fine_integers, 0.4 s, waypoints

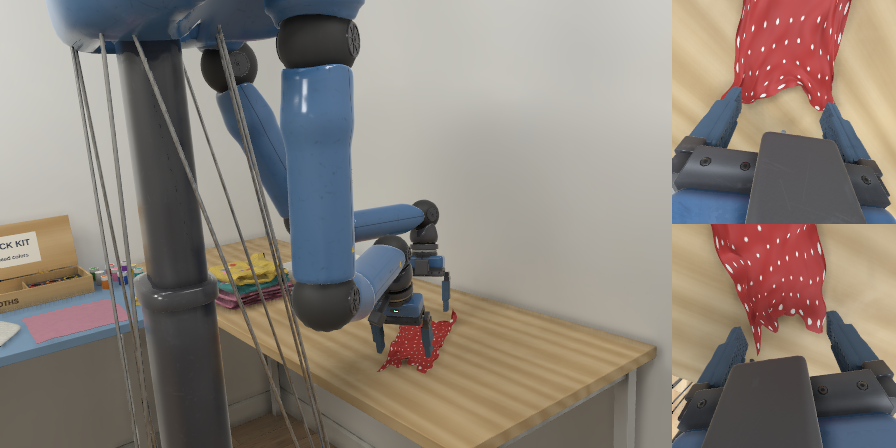R 328 5 845, 19 17 -97, 67 -74 0, 92. L 502 186 846, -15 -17 -97, -73 69 -1, 92. Base. Camera -304 -1041 1368, 42 88 -20, 89 -44 -7
32777,514,84482,-28275,-10918,-3663,9204,50230,18622,84618,11600,-26885,1449,9156,0,0,0

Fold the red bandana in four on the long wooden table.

34130,-1267,85982,-28748,-11347,-1861,5121,52700,16848,86118,11945,-28478,1039,5156,5,-20,-6
